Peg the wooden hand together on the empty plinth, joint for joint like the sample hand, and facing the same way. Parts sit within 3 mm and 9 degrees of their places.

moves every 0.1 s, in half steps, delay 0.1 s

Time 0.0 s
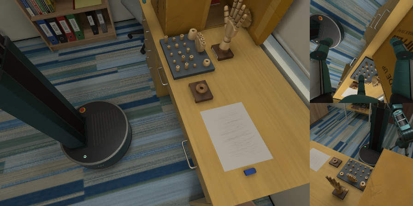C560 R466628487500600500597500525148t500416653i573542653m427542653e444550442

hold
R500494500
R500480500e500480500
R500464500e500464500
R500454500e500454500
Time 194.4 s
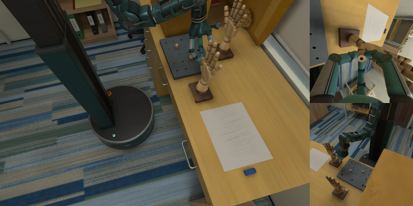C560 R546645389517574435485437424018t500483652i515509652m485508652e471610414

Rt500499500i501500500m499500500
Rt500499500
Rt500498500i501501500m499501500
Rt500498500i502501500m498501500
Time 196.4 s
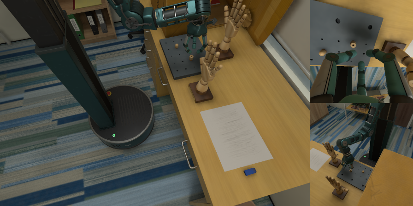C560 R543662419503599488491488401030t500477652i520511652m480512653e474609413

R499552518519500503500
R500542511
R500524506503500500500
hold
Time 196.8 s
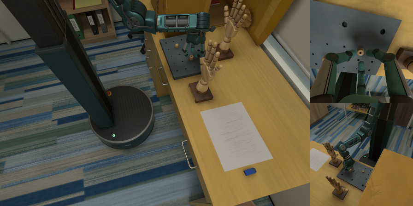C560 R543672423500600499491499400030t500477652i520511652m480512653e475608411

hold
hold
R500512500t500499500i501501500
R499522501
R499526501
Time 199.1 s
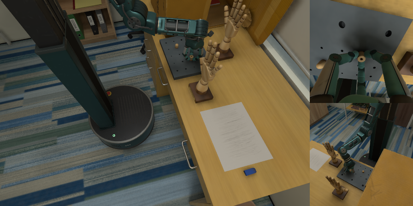C560 R542679423500600500491500400016t500483652i514508652m487508653e476608411

R500482500
R500464500
R500454497499500499500
R500450494496500499500
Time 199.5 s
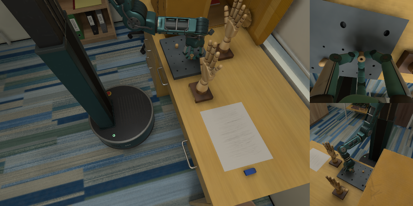C560 R543675423500600500491500400015t500484652i514508652m487508652e476608411

R498444490484500496500
R499440486471500493500
R498440485466500490500
R498442482464502492500
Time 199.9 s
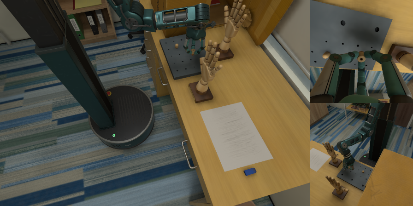C560 R542664421503599489491489401015t500484652i514508652m487508652e473609413

R498444479463502490500
R500446476463500490500
R499448475463500490500
R499448472463500490500
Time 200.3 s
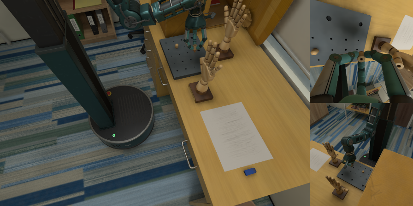C560 R542652416511593464488465407015t500484652i514508652m487508652e471610416

R499452469463500490500
R501454466463500490500
R503456459464500492500
R504462455467500491500
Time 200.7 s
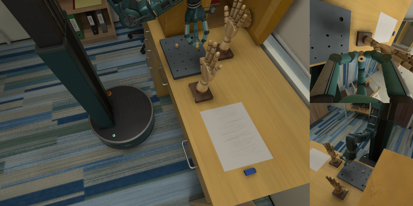C560 R542641409517579441485443419015t500484652i514508652m487507652e470610419

R505480453477500495500
R505498459
R505504474497502500500
R502502491
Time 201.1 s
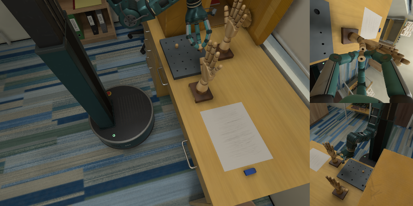C560 R543636399519568429483432429015t500484652i514508652m487507652e469611419

hold
hold
hold
hold
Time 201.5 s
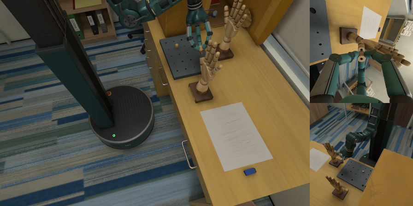C560 R544637398519568429482431429015t500484652i514508652m487507652e469611419

R501504493
R502510489
R502514486
R504512487
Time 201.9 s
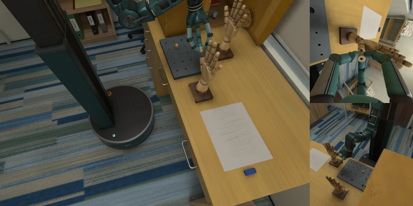C560 R544638397519568429482431429015t500484652i514508652m487507652e469611418

R502510489
R501510490
R501510490
R502508491
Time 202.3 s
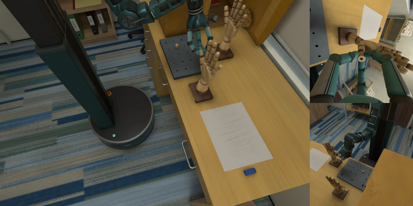C560 R544640395519568429482431429015t500484652i514508652m487507652e469611417

R503504494
hold
hold
hold
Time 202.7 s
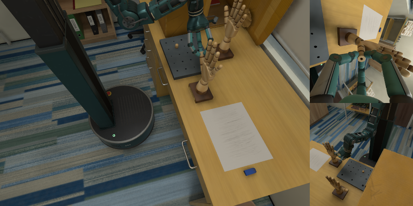C560 R545641394519568429482431429015t500484652i514508652m487507652e469611417

hold
R500500500t500508496i491494495m510493494
Rt500503499i497498499m503498499
R499500501t500499500i501500500m499500500
Rt500499500i501501500m499501500
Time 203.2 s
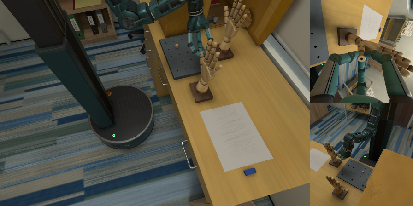C560 R545641394519568429482431429016t500483652i514508652m487508652e469611417

R500500500t500498500i501501500m498501500
Rt500498500i502501500
R499494504t500494500i505503500m494503500
R498490511t500493500i506503500m493504500
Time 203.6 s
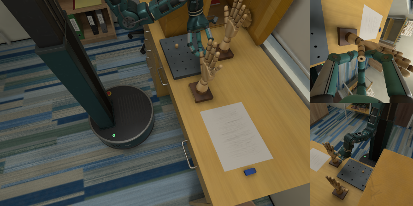C560 R545641394519568429482431429021t500481652i516509652m485509653e468611417

R494480524t500495500
R489474539
R481486559509500502500
R473504573520500505500
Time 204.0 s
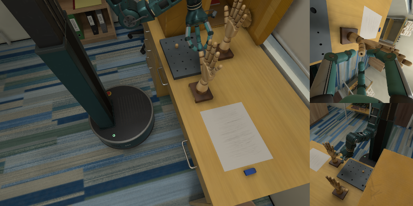C560 R543637400519568429482432429034t500475652i521512652m478513653e469611419

R471520576527500509500
R470528571532500510500
R473534565534500510500
R476538562536500508500
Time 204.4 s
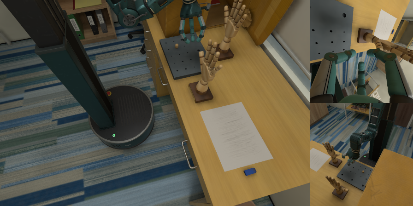C560 R537641416515582444486446417034t500475652i522513653m478513653e467611420

R477540560536500508500
R476544559536500508500
R474546558536500511500
R475548556536500511500
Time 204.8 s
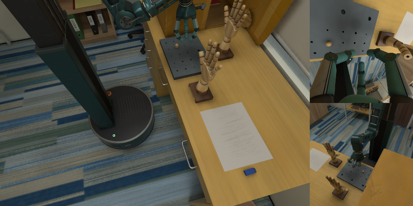C560 R532650429509594466489467406034t500475652i522513653m478513653e464612420

R477550555536500508500
R478554550536500508500
R479558549531498507500
R481562545527498506500
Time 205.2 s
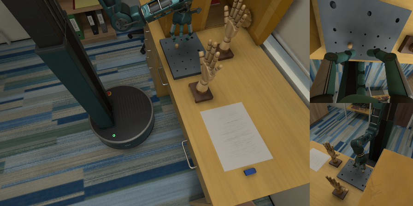C560 R527661441502599490490490401034t500475652i522513653m478513653e460614418

R486554533516500504500
R492542517
R498524509
hold
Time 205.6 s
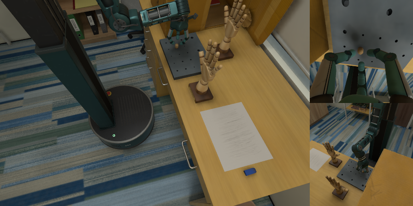C560 R524671447500600499491499400034t500475652i522513653m478513653e458614418

hold
hold
R499518499t500505500i496497500m505497500
R500534500503500500500
R500538500t500505500i496497500
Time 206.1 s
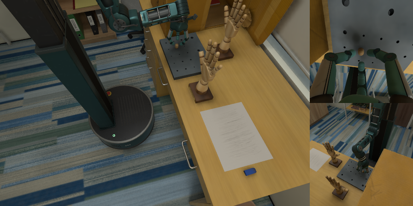C560 R524673447500600499491499400033t500476652i521512653m478512653e457614418

R500530500t500505500i495497500m505497500
R500516500t500505500i495497500m505497500
R500506500t500505500i495497500m505497500
Rt500505500i495497500m505497500
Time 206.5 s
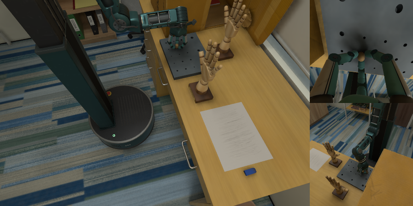C560 R524679447500600501491501400019t500483652i515509653m485509653e458614418

Rt500502499i497498498m503498498
Rt500506497i492495495m509495495
Rt500510495i487493492m514492492
R500496500t500511494i486492492m514492491
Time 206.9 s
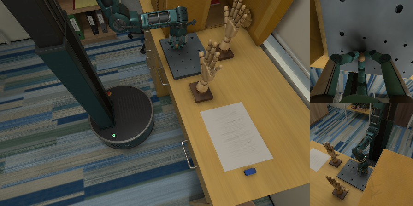C560 R524679447500600501491501400015t500484653i514508653m486508653e458614418

R500480500m514492492
R500464500t500510495
R501454499499500499500
R503450494496500499500
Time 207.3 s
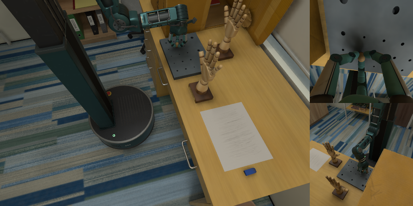C560 R524676447500600501491501400014t500485652i513508652m487508652e457614418

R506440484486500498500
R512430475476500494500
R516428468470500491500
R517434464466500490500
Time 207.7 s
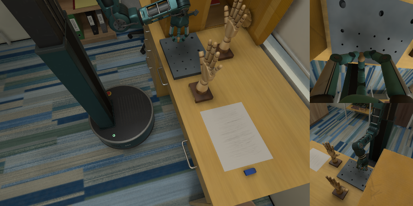C560 R525663444503600492491492401014t500485652i513508652m487508652e458614418

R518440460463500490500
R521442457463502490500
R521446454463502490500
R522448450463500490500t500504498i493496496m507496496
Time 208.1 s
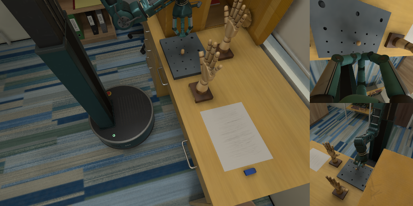C560 R529650435510594467489469406000t500491649i506504649m494504649e461613421

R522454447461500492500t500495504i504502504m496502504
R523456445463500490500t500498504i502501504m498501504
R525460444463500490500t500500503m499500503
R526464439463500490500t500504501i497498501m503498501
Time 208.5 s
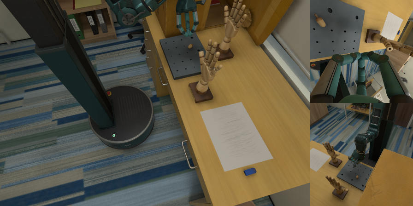C560 R534640423516581444486446417004t500488652i509505652m492505652e465612423

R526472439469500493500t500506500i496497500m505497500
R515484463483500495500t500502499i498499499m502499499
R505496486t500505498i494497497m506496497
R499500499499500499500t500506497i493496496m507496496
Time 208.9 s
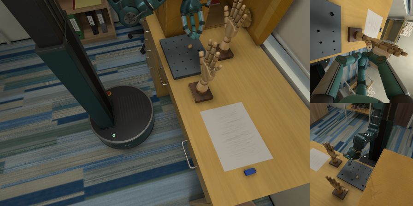C560 R539634412520568429482431429000t500492654i508504653m493504654e467611423

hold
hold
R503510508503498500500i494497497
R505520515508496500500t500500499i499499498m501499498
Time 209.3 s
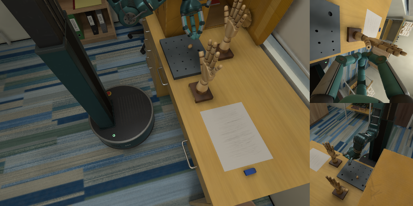C560 R539634412521567429482431430000t500492653i507504653m493504653e467611423

R507532522515494498500t500490499i508504499m492505499
R507542528524492498500t500483500i515508500m485509500
R508552532532492497500t500483500i515508500m485509500
R507558536535492497500t500490500
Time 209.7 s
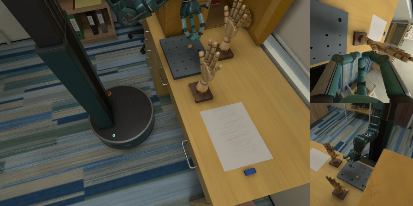C560 R540640416524574437484439423013t500484652i512507652m488507652e465612422

R504560539538494497500i505503500
R503556541539498496500t500499500
R499550540539502496500
R497540536537502496500
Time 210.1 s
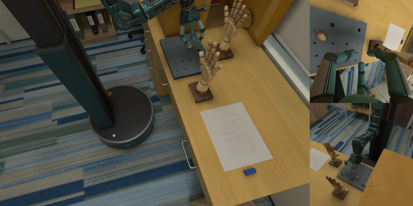C560 R541652425527587459486461409035t500474652i522513652m477513652e461613419

R498526523524502498500
hold
hold
hold
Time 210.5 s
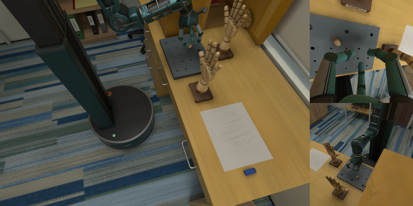C560 R541658430528592474484478404036t500474653i523513652m477513652e458614418

Rt500505501i501501500m499501500
Rt500510497
Rt500513494
Rt500512494
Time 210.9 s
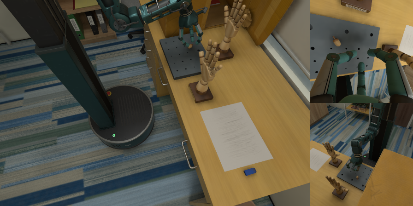C560 R541658430529592474484478404033t500481652i523514652m476514652e458614418

Rt500512493
Rt500511493
Rt500511492
Rt500510492
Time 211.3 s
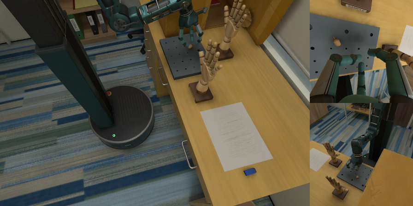C560 R541658430529592474484478404023t500495643i524514652m476514652e458614418

Rt500509492
Rt500508494
Rt500507495
Rt500507494
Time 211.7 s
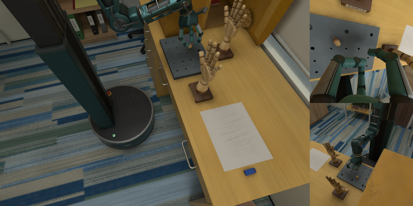C560 R541658430529592474484478404025t500507634i524514652m476514652e458614418

R499502504503500500500t500508492
R496514516515504498500t500507493
R496526528530508497500t500507493
R496530531535510497500t500507493
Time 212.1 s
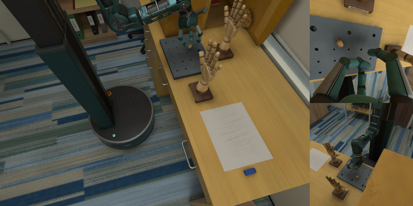C560 R541660433529594480482484403031t500516626i524514652m476514652e457614417

R497524530537512498500t500507493
R495520526535514497500t500506493
R497516524535518497500t500506493
R497514521534520499500t500504494
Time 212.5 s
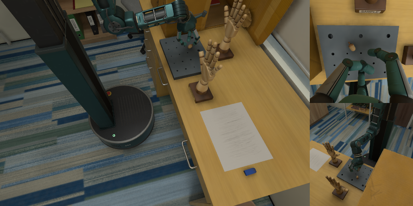C560 R540665439529596501473509404036t500524617i524514652m476514652e453615416

R498512517533520500500t500503495
R498510511531520499500
R499510507531522499500t500501497
R500510506530524500500
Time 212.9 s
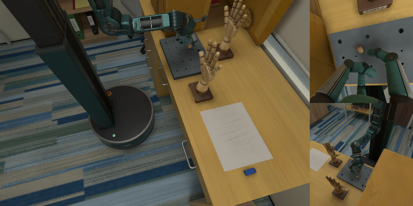C560 R540667443531593519459531414039t500528611i524514652m476514652e449616415

R500506503530524500500t500501497
R499506501528526502500
R501508499526526502500t500501497
R504514501520520502500
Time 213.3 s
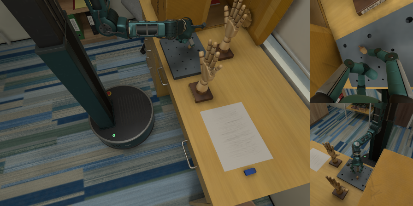C560 R540669444535588532445547431039t500529608i524514652m476514652e445616414

R506518503513514501500t500500497
R506512503507508501500t500500499
R501504501503502500500
R500500500t500500501
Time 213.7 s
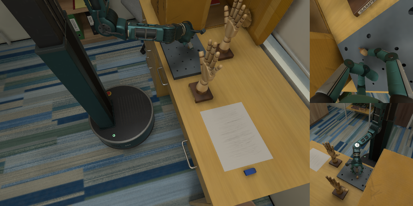C560 R541671444537586536438552440039t500529605i524514652m476514652e444616414

hold
R500502500
R504510504501500499500
R510520507t500500499
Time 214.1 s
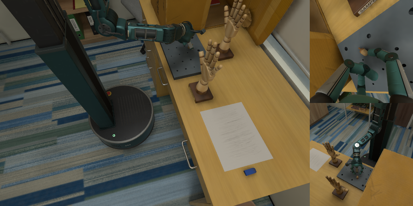C560 R541672444537585536439552440039t500529606i524514652m476514652e444616414

R512526508
R510524509
R509522508
R507518507t500500501
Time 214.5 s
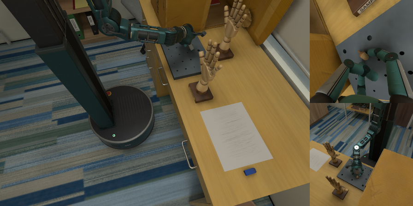C560 R543677446537585537439553440040t500529605i524514652m476514652e448616414

R506512505
hold
R501502501t500500499
hold
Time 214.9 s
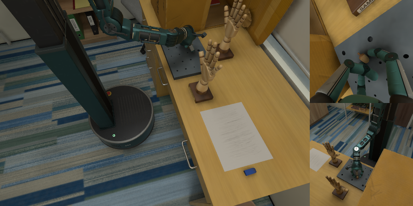C560 R544679447538585537439553440039t500529606i524514652m476514652e450616415

hold
Rt500500501
Ri499499500
Rm501499500
hold
Rt500500499i499499501
